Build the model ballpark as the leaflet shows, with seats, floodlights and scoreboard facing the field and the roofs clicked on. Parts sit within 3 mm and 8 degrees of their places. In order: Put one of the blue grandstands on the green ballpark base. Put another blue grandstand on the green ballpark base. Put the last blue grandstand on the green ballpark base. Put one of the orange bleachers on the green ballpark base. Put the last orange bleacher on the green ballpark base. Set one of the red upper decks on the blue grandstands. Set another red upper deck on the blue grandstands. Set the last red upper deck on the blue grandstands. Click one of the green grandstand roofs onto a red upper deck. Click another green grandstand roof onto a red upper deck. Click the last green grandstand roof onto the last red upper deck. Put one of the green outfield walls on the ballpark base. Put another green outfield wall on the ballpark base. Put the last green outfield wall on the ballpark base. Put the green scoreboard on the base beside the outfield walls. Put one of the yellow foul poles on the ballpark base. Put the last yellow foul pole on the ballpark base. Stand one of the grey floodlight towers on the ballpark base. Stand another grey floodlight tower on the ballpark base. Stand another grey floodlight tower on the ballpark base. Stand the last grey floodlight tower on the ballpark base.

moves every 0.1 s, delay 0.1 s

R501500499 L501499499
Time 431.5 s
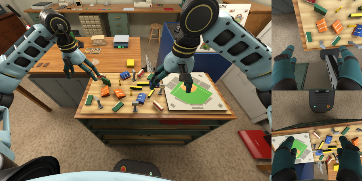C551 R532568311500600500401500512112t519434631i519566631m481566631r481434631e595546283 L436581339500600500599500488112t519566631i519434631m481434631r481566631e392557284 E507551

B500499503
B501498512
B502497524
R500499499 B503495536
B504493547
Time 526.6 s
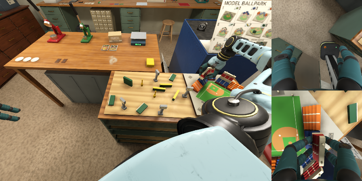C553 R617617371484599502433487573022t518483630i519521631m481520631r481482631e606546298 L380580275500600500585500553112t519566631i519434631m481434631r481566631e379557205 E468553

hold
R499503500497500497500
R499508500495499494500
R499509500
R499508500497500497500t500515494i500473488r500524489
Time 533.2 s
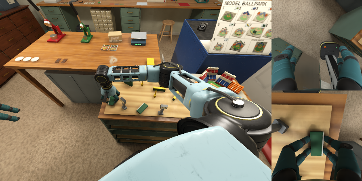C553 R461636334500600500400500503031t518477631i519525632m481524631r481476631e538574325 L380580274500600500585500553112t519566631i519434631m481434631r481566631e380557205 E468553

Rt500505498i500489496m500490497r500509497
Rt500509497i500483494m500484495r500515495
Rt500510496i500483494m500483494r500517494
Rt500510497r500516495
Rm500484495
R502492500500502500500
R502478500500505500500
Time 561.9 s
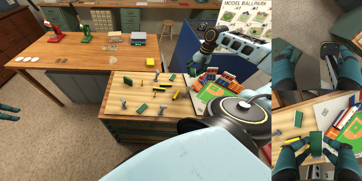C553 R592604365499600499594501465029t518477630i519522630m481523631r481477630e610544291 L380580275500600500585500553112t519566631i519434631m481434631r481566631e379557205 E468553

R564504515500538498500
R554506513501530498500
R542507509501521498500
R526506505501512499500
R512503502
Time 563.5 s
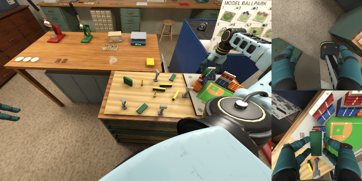C553 R618610372500600500566500425029t518477630i519522630m481523631r481477630e607546297 L380580275500600500585500553112t519566631i519434631m481434631r481566631e379557205 E468553

R499506498
hold
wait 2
R501502499t500510497i500483494m500481493r500519493
R501503499t500518494i500472488m500470486r500530487
R501505499t500522492i500467484m500465482r500535483
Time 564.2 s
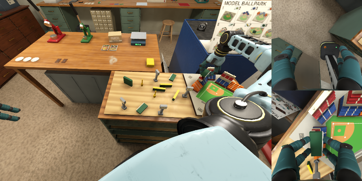C553 R618612372500600500566500425028t518477630i519522630m481522630r481478630e607546297 L380580275500600500585500553112t519566631i519434631m481434631r481566631e379557205 E468553

R501508499t500522491i500467483r500535482
R501510499
R501511500
R501511500499499500500i500467483
hold
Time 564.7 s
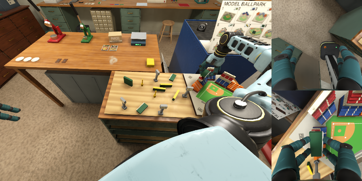C553 R618613373500600500566500425027t518478630i519521630m481521630r481478630e607546298 L380581275500600500585500553112t519566631i519434631m481434631r481566631e380557206 E468553

hold
hold
R501504500t500517494i500474489m500474489r500527489
R501499500t500506498i500491497m500491497r500510497
R501497500t500499500i500501500m500501500r500499500
R501495500t500497500i500503500m500503500r500497500
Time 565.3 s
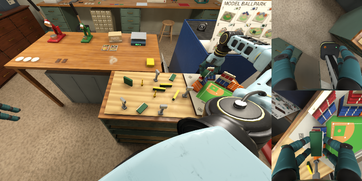C553 R618613372500600499567499425029t518477630i519522630m481523630r481478630e607546298 L380580275500600500585500553112t519566631i519434631m481434631r481566631e380557206 E468553

R497485500t500495500i500504500m500504500r500495500
R490476501501499500500t500486501i500514501m500514501r500485501
R472472506500497500500i500514501
R455476511500495500500t500491501i500510501r500490501
R441484517500493500500m500504500r500496500
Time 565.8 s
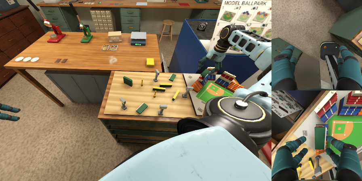C553 R610605374500600499569500427057t518463631i519536631m481536631r481463631e606546298 L380580275500600500585500553112t519566631i519434631m481434631r481566631e379557205 E468553

R433491519500492500500
R431501519500491500500i500501500
R432511518500490500500
R438527516501490500500
R447540514501490501500
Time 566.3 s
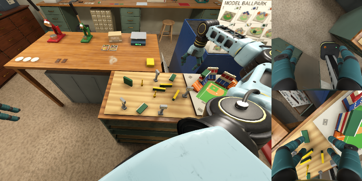C553 R586605382501600499577499436059t518462631i519537631m481537631r481462631e601548306 L380580275500600500585500553112t519566631i519434631m481434631r481566631e379557205 E468553

R461550510501492501500e481513520
R475553506500493501500e483512515
R486548502501495501500e488509511
R494539500501496500500e491509507
R498525499
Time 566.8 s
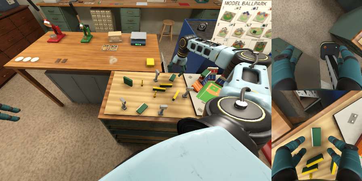C553 R572625385500600499583499444059t518462631i519537631m481537631r481462631e593554313 L380580274500600500585500553112t519566631i519434631m481434631r481566631e379557205 E468553

hold
hold
hold
hold
R501505498t500505500i500495500m500495500r500505500
R501510498
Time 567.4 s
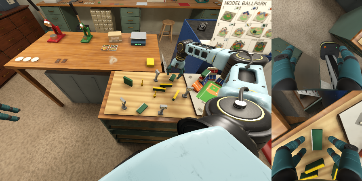C553 R572630386500600500584500445059t518462631i519537631m481537631r481462631e592555314 L380580274500600500585500553112t519566631i519434631m481434631r481566631e379557205 E468553

R501514498t500505500i500495500m500495500r500505500
R500514499t500505500i500495500m500495500r500505500
R499512499t500505500i500495500m500495500r500505500
R499508499t500505500i500495500m500495500r500505500
R500505499t500505500i500495500m500495500r500505500
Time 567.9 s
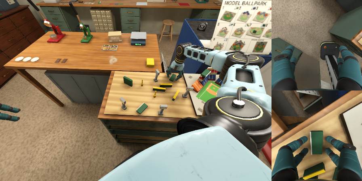C553 R572635385500600500584500445045t518470631i519531631m481531631r481469631e591557315 L380580274500600500585500553112t519566631i519434631m481434631r481566631e379557205 E468553

Rt500505500i500495500m500495500r500505500
Rt500505500i500495500m500495500r500505500
Rt500505500i500495500m500495500r500505500
Rt500505500i500495500m500495500r500505500
Rt501500500i500499500m500495500r500506500
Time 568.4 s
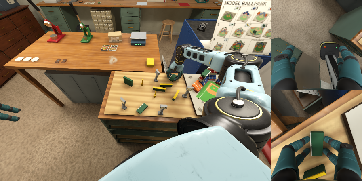C553 R572636386500600500584500445032t518477631i519525631m481524631r481474631e591557315 L380580275500600500585500553112t519566631i519434631m481434631r481566631e380557205 E468553

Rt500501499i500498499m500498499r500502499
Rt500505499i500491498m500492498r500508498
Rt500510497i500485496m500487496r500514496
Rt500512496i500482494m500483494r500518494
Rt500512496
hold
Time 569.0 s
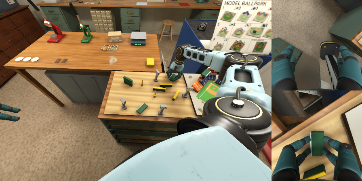C553 R572636386500600500584500445029t519478631i519523631m481522631r481477631e591557315 L380580275500600500585500553112t519566631i519434631m481434631r481566631e379557205 E468553

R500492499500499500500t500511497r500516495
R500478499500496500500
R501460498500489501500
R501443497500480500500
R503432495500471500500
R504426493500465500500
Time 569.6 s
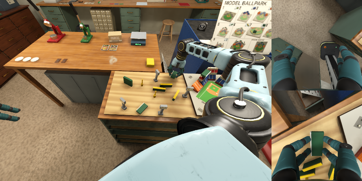C553 R572626385500600500589500455029t519478631i519523631m481522631r481477631e594554313 L380580274500600500585500553112t519566631i519434631m481434631r481566631e379557205 E468553

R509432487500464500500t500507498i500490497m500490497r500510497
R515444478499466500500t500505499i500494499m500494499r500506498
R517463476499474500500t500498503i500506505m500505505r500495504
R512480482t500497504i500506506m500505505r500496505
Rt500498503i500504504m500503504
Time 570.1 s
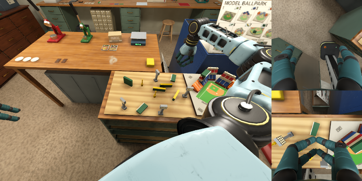C553 R577600379500600501600500502002t519490629i519508628m481508628r481491628e601548305 L380580275500600500585500553112t519566631i519434631m481434631r481566631e379557205 E468553

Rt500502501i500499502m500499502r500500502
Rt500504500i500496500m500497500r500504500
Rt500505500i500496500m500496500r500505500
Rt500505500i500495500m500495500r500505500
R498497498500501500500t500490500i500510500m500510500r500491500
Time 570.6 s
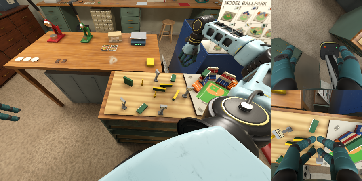C553 R578599378500600500600500505000t519492631i519508631m481508631r481491631e602548305 L380580275500600500585500553112t519566631i519434631m481434631r481566631e379557205 E468553

R492493497500505500500t500480500i500523500m500523500r500478500
R483489496500511500500t500474500i500530500m500530500r500471500
R472490495500518500500t500478500
R465495493500522500500
R465504493500523500500
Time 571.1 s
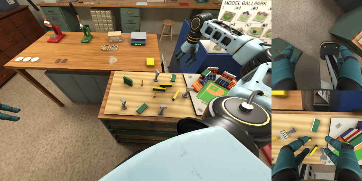C553 R573596377500600500600500495047t519469631i519532632m481532632r481468632e601548306 L380580275500600500585500553112t519566631i519434631m481434631r481566631e379557205 E468553

R470509494500519500500
R481508496500512500500
R491505497
hold
R499500498
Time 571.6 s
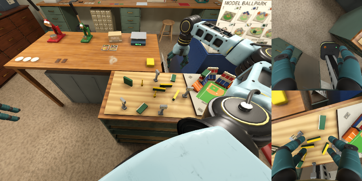C553 R562599375500600500596499471059t519463631i519537631m481537631r481463631e599549308 L380580275500600500585500553112t519566631i519434631m481434631r481566631e379557205 E468553

hold
hold
B497495496
B490485487
B482472476
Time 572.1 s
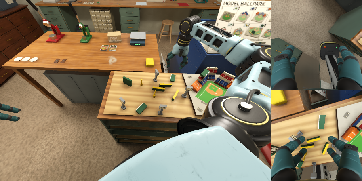C553 R562599375501600500596499471059t519463631i519537631m481537631r481463631e599549309 L380581274501600500585500553112t519566631i519434631m481434631r481566631e380557204 E468553

B476462467
B472456462
B470454461
B472458464
B478466471
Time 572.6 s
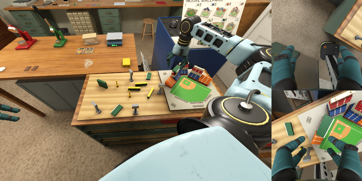C553 R562599375500600500596500471059t519463631i519537631m481537631r481463631e594549309 L380580274500600500585500553112t519566631i519434631m481434631r481566631e376557202 E468553

B486478481
B494491492
hold
hold
hold
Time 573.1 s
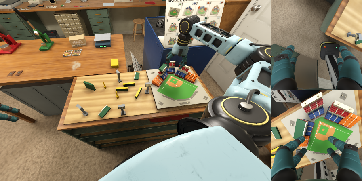C553 R562599375501600500596499471059t519463631i519538631m481537631r481463631e599549309 L380581275501600500585500553112t519566631i519434631m481434631r481566631e380557205 E468553

hold
hold
hold
hold
hold
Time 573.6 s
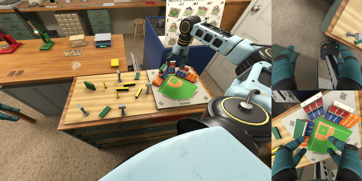C553 R562599375500600500596500471059t519463631i519538631m481537631r481463631e599549308 L380580275500600500585500553112t519566631i519434631m481434631r481566631e379557205 E468553

hold
hold
hold
R488502502
R473505505500499500500
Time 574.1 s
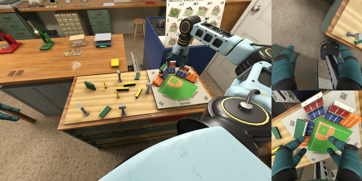C553 R562599375500600500596500471059t519463631i519538631m481537631r481463631e599549308 L380580275500600500585500553112t519566631i519434631m481434631r481566631e379557205 E468553

R455509509500498500500
R443512512500497500500
R435514513500497500500
R430515514501497500500
R429517514501496500500
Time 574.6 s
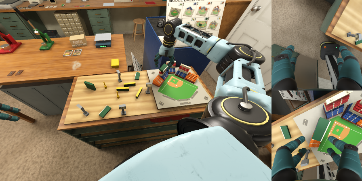C553 R542604380500600499597499474059t519463631i519538631m481537631r481463631e589552317 L380580275500600500585500553112t519566631i519434631m481434631r481566631e380557205 E468553

R428520514501496501500
R430526514501496501500
R435532513501496501500
R445539511501496500500e443511512
R457543508e452513505
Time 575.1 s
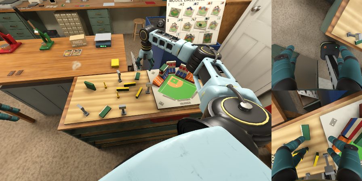C553 R513614386500600498598500479059t519463631i519538631m481537631r481463631e566558328 L380580274500600500585500553112t519566631i519434631m481434631r481566631e380557205 E468553

R472542505502498500500
R484536502502498501500
R494525501
hold
hold
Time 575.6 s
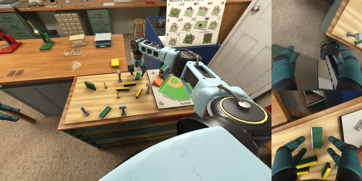C553 R504629388500600499598500482059t519462631i519538631m481537631r481463631e552564329 L380580274500600500585500553112t519566631i519434631m481434631r481566631e380557204 E468553

hold
hold
hold
R501505499t500505500i500495500m500495500r500505500
R501511499
R501514498t500505500m500495500r500505500
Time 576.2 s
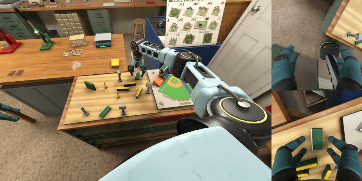C553 R504630389500600500598500482055t519465631i519536631m481536631r481464631e551564329 L380580274500600500585500553112t519566631i519434631m481434631r481566631e380557205 E468553

R500514499t500505500i500495500m500495500r500505500
R501512499t500505500i500495500m500495500r500505500
R501509499t500505500i500495500m500495500r500505500
Rt500505500i500495500m500495500r500505500
Rt500505500i500494500m500495500r500506500
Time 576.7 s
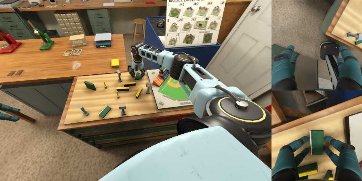C553 R504636389500600500598500482041t519472631i519529631m481529631r481471631e550567329 L380580274500600500585500553112t519566631i519434631m481434631r481566631e380557205 E468553

Rt500506500m500494500r500506500
Rt500506500i500494500m500494500r500506500
Rt500506500i500494500m500494500r500506500
Rt500502499i500496499m500496499r500503499
Rt500506498i500490497m500490497r500509497
Rt500509496i500483494m500484494r500515494
Rt500511496i500482494m500482494r500517494
